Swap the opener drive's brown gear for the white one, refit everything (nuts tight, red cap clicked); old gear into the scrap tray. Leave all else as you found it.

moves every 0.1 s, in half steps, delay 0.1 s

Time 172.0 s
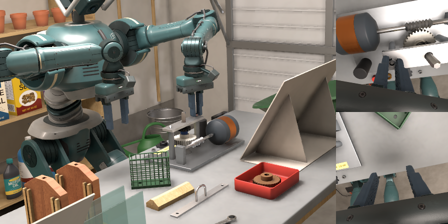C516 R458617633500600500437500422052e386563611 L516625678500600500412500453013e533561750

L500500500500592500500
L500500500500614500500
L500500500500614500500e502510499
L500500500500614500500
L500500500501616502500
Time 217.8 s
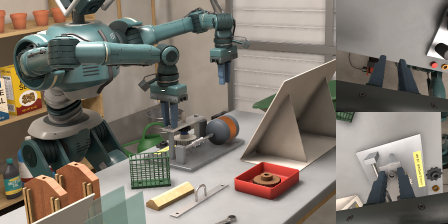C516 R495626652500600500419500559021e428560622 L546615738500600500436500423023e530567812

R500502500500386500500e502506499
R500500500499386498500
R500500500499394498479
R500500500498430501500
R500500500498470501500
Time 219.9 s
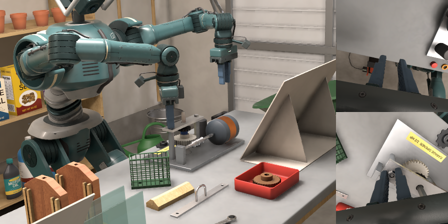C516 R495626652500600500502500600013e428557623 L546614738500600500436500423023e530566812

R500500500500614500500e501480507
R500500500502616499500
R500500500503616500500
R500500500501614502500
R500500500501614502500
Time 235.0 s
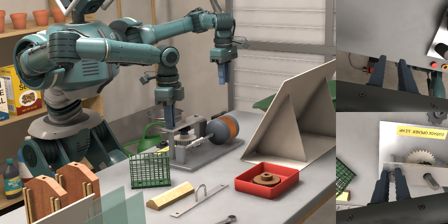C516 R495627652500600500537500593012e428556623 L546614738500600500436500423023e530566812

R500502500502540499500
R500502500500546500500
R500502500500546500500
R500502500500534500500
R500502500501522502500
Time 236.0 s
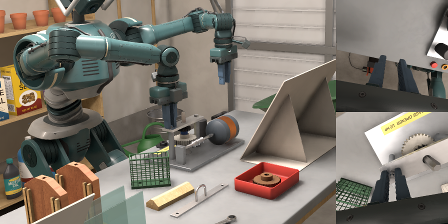C516 R495627652500600500578500562012e428555623 L546614738500600500436500423023e530566812

R500502500500540500500e501488504
R500502500500546500500
R500502500500546500500
R500502500500546500500
R500502500500548500500
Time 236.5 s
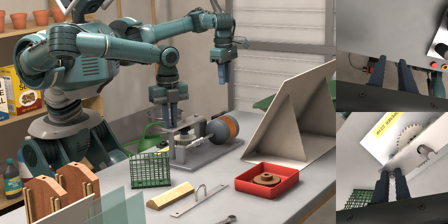C516 R495627652500600500595500532012e428553624 L546614738500600500436500423023e530566812

R500502500500548500500
R500502500500546500500
R500502500502546499500
R500502500502546499500
R500502500500536500500
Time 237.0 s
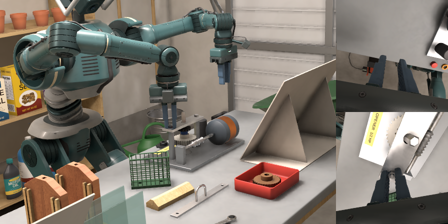C516 R495627652500600500600500490012e429551625 L546615738500600500436500423023e530566812

R500500500500486500500
hold
hold
hold
hold
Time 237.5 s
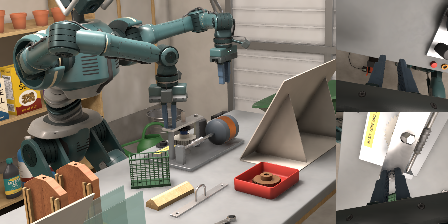C516 R495627652500600500599500488012e428551625 L546615738500600500436500423023e530566812

R500500500500506500500
R500500500500514500500
R500500500500518500500
R500500500500520500500
R500500500500520500500
R500500500500520500500
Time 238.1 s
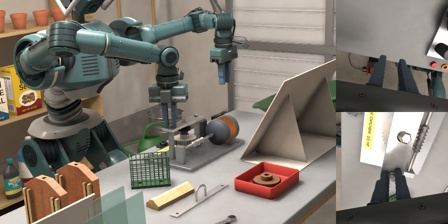C516 R495627652500600500597500477012e429551625 L546614738500600500436500423023e530566812

R500500500500520500500
R500500500500520500500
R500500500500514500500
hold
hold
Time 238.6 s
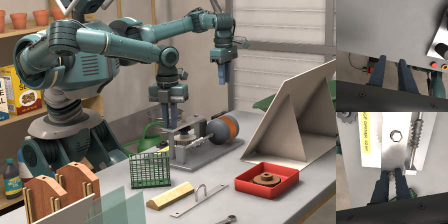C516 R495627652500600500593500463012e429550626 L546615738500600500436500423023e530566812

R500500500500502500510
hold
hold
hold
hold
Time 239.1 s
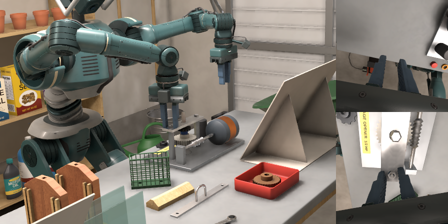C516 R495627652500600500592500462022e429550626 L546615738500600500436500423023e530566812

hold
R500488500
R500472500
R500458500
R500452500
R500458500
R500472500500492500500
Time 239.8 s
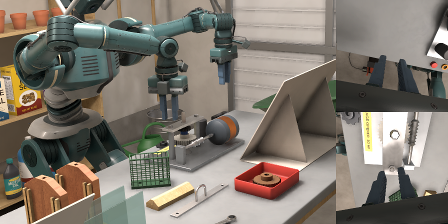C516 R495619652500600500592500462022e427547626 L546615738500600500436500423023e530566812

R499486498500456500500
R499496498500418500500
R500500500500398500500
R500500500500392500500e501514494
R502500499497392500500
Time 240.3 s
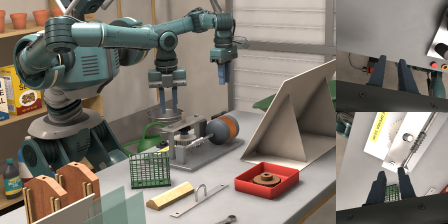C516 R495615652500600500599500510022e426548625 L546614738500600500436500423023e530566812

R500500500499392498500
R500502500500392500500
R500500500500392500500
R500500500497394500500
R500500500497394500500
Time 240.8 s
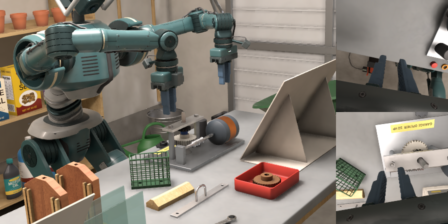C516 R495615652500600500546500589022e426553623 L546614738500600500436500423023e530566812

R500500500500392500500e499510496
R500500500500392500500
R500500500500392500500
R500502500500392500500
R502500499500394500500
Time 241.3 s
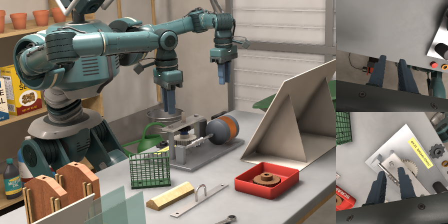C516 R495615652500600500452500588022e427556622 L546614738500600500436500423023e530566812

R500500500499394498500
R498500501499392498500e502506499
R500500503498398501515
R501500514498428501500
R502500532500460500500
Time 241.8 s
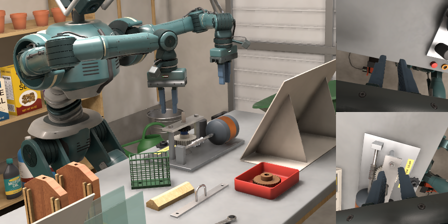C516 R495615652500600500401500511028e427559621 L546614738500600500436500423023e530566812

R502500550500470500500
R503500564500468500500
R503500572500464500500
R503500574500464500500
R502500573500464500500
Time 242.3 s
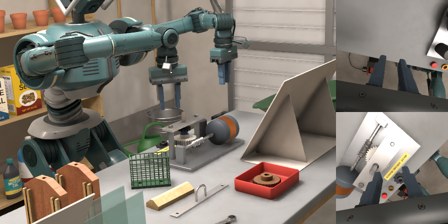C516 R496615665500600500403500476037e433560625 L546615738500600500436500423023e530566812

R503500572500464500500
R503500572500464500500
R503500574500464500500
R502500573500464500500
R503502572502464499500
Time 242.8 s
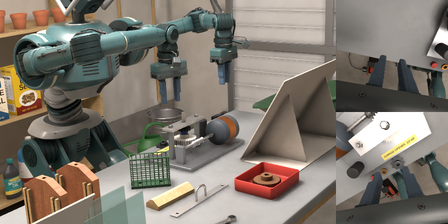C516 R497615685500600499416500446037e443559633 L546615738500600500436500423023e530566812

R504508569503464500500
R503520564501468502500
R503542546500476500500e525512528
R503566526500486500500e517524515
R500580510
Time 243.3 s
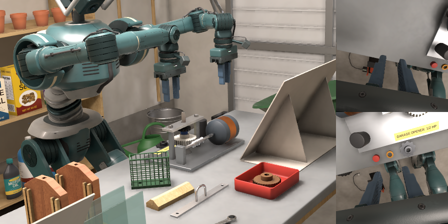C516 R498620701500600500435500424037e452561642 L546615738500600500436500423023e530566812

R500586503
R500586500
R500582500
R500566500
R500546500
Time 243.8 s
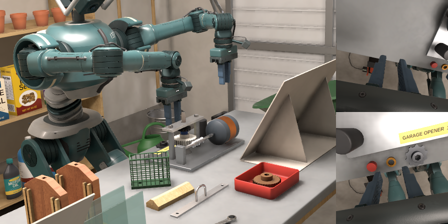C516 R498642703499600500437499422037e454572644 L546615738500600500436500423023e530566812

R500522500
R500506500
hold
hold
R502514499
R502528499499500498500
